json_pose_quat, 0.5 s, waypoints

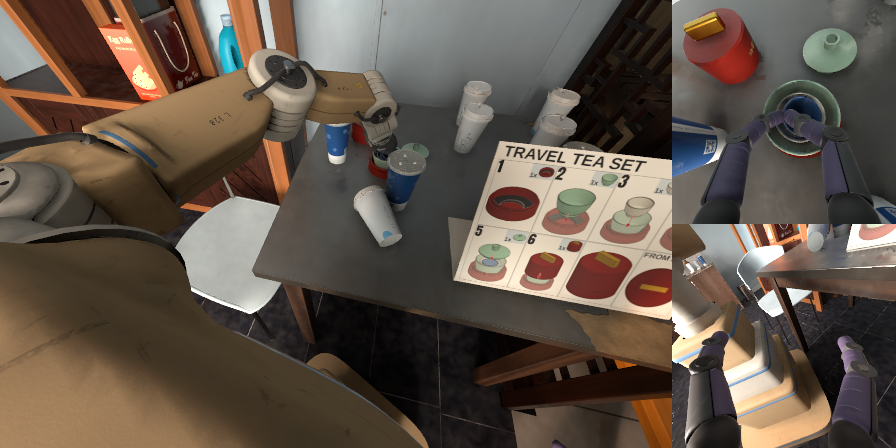R 219 -241 778, 11 96 -27, 89 -22 -40, 126, tips 0 -74 146, 0 74 147. L 690 343 827, 62 21 -75, 15 -98 -15, 0, tips 0 7 145, 0 -6 146. Base. Camera 88 46 1287, 49 39 -78, 62 -78 0
{"right": {"position": [0.219, -0.241, 0.778], "rotation": [0.487, -0.696, -0.391, -0.355], "gripper": 0.126, "thumb": [0.000, -0.074, 0.146], "index": [0.000, 0.074, 0.147]}, "left": {"position": [0.690, 0.343, 0.827], "rotation": [0.098, -0.935, -0.048, -0.337], "gripper": 0.000, "thumb": [0.000, 0.007, 0.145], "index": [0.000, -0.006, 0.146]}, "base": [0.000, 0.000, 0.000]}

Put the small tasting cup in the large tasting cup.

{"left": {"position": [0.690, 0.342, 0.823], "rotation": [0.097, -0.935, -0.047, -0.338], "thumb": [0.000, -0.008, 0.137], "index": [0.000, 0.015, 0.135]}}
